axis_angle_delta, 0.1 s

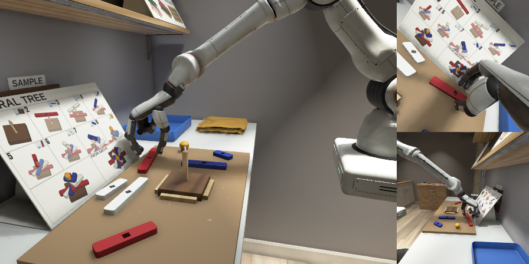R 756 191 61, -1 -1 -100, 95 31 -1, 44, tips 21 34 176, 34 99 178, 9 99 177, -14 57 94, -31 56 85. Base. Camera 310 901 354, 35 -90 -28, -93 -36 0

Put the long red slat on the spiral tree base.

position: 0.0 0.0 0.1; rotation: 0.87 -0.35 -0.35 0.6; gripper: 4.4; thumb: 0.1 0.0 0.0; index: 0.0 0.0 0.0; middle: 0.0 0.0 0.0; ring: 0.0 0.0 0.0; little: 0.0 0.0 0.0
base: 0.0 0.0 0.0
